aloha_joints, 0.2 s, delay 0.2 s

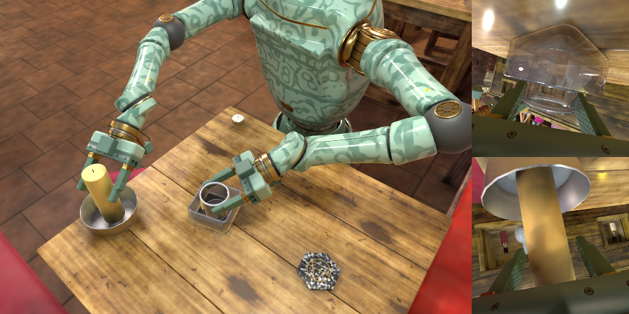R joints 108 -2 -96 47 -134 37 -146, 825 73 109, 77 39 -50, -46 89 -1, 72. L joints -53 118 48 125 7 -41 113, 625 217 63, 84 -36 -41, 40 92 0, 67. Torso joints 135. Camera 878 628 690, -42 -55 -72, -77 63 -2
[-0.927, 2.065, 0.842, 2.180, 0.116, -0.713, 1.970, 0.61, 1.890, -0.027, -1.674, 0.821, -2.339, 0.645, -2.547, 0.66, 0.135]

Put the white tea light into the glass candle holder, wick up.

[-0.923, 2.067, 0.840, 2.182, 0.123, -0.717, 1.966, 0.52, 1.925, 0.036, -1.685, 0.954, -2.397, 0.700, -2.475, 0.66, 0.135]
